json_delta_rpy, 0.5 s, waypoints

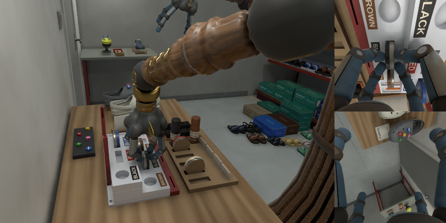R 591 -475 415, 37 -17 -91, 67 -63 39, 195, tips 0 -110 179, 109 0 179, 0 109 179, -109 0 179. L 696 90 73, 4 -13 -99, 51 85 -9, 27, tips 0 24 177, 23 -5 177, 4 -23 177, -21 4 177. Camera 646 774 531, -3 -91 -40, -100 2 3

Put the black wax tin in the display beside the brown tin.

{"right": {"position": {"x": 0.6, "y": 0.2, "z": -0.2}, "thumb": {"thumb_x": 0.0, "thumb_y": 0.1, "thumb_z": 0.0}, "index": {"index_x": -0.1, "index_y": 0.0, "index_z": 0.0}, "middle": {"middle_x": 0.0, "middle_y": -0.1, "middle_z": 0.0}}, "left": {"position": {"x": -0.2, "y": -0.1, "z": 24.5}, "rotation": {"roll": 0.1, "pitch": 0.8, "yaw": 3.0}, "grip": 0.18, "thumb": {"thumb_x": 0.0, "thumb_y": 4.5, "thumb_z": -0.5}, "index": {"index_x": 4.6, "index_y": 2.6, "index_z": 0.4}, "middle": {"middle_x": -1.6, "middle_y": -4.2, "middle_z": -0.3}, "ring": {"ring_x": -6.8, "ring_y": -1.6, "ring_z": 1.0}}}
